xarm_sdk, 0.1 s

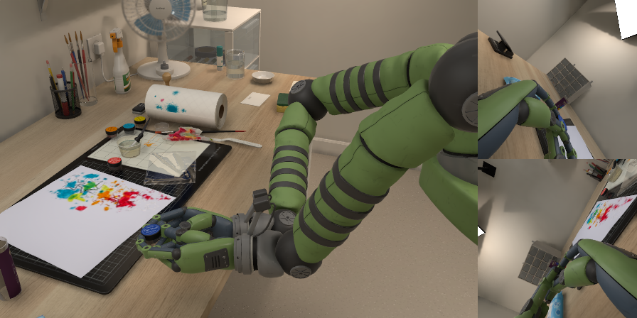R 673 -317 107, 93 35 12, 35 -93 -3, 17, tips 16 19 147, 15 65 144, 7 37 68. L 670 -320 123, 41 -90 -15, -91 -41 -5, 17, tips 16 -20 147, 14 -67 144, 7 -37 66. Camera 821 330 646, -37 -78 -50, -90 43 1
right.set_servo_cartesian([672.9, -317.5, 107.1, -14.5, -82.8, -144.8])
right.set_gripper_position(121)
right.move_thumb(16.4, 19.4, 146.9)
right.move_index(14.9, 65.3, 144.2)
right.move_middle(6.5, 37.1, 68.4)
left.set_servo_cartesian([670.2, -320.5, 122.8, -160.9, -81.2, -84.9])
left.set_gripper_position(123)
left.move_thumb(16.5, -20.1, 147.1)
left.move_index(13.9, -67.3, 144.4)
left.move_middle(6.8, -36.9, 66.0)

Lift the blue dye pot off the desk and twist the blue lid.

right.set_servo_cartesian([672.7, -317.6, 107.2, -14.7, -82.8, -145.0])
right.set_gripper_position(13)
right.move_thumb(16.0, 31.5, 147.0)
right.move_index(16.2, 48.3, 138.5)
right.move_middle(7.3, 37.0, 67.3)
left.set_servo_cartesian([669.8, -321.4, 122.5, -156.8, -80.9, -81.5])
left.set_gripper_position(16)
left.move_thumb(16.5, -45.1, 146.1)
left.move_index(17.9, -40.3, 134.4)
left.move_middle(7.3, -36.4, 65.5)
